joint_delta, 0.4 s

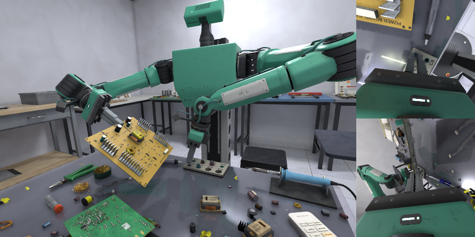R joints 65 48 -63 95 120 -71 28, 593 -142 202, -14 79 -60, 9 -59 -80, 2. L joints 89 33 -113 122 72 -54 14, 440 42 43, 5 -30 -95, -98 -18 1, 8. Torso joints 563. Base. Camera 1018 289 333, -88 -43 -21, -43 90 -5

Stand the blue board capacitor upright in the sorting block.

R498501502500504502497498 L491499496496489504501492 B500500500
